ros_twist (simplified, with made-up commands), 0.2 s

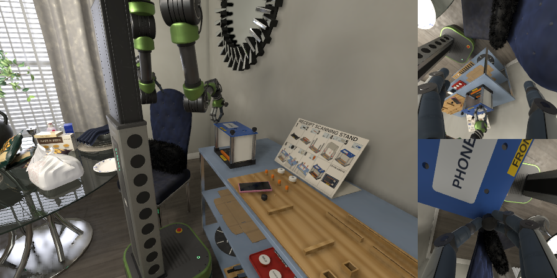R 478 112 231, -10 -2 -99, -97 -22 10, 14, tips 0 -15 144, 12 16 146, -12 17 146. L 242 562 392, 16 -29 -94, 88 48 0, 126, tips 0 75 145, 12 -74 147, -12 -74 147. Base. Camera -306 -955 582, 52 78 -34, 83 -56 -2

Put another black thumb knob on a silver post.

right_twist: {linear: {x: 0.000, y: -0.005, z: -0.001}, angular: {x: 0.00, y: 0.00, z: -1.59}}
right_gripper: {position: 0.000}
right_thumb: {thumb_x: 0.000, thumb_y: 0.000, thumb_z: 0.000}
right_index: {index_x: 0.000, index_y: 0.000, index_z: 0.000}
right_middle: {middle_x: 0.000, middle_y: 0.000, middle_z: 0.000}
left_twist: {linear: {x: 0.000, y: 0.000, z: 0.000}, angular: {x: 0.00, y: 0.00, z: 0.00}}
left_gripper: {position: 0.126}
left_thumb: {thumb_x: 0.000, thumb_y: 0.000, thumb_z: 0.000}
left_index: {index_x: 0.000, index_y: 0.000, index_z: 0.000}
left_middle: {middle_x: 0.000, middle_y: 0.000, middle_z: 0.000}
cmd_vel: {linear: {x: 0.000, y: 0.000}, angular: {z: 0.00}}
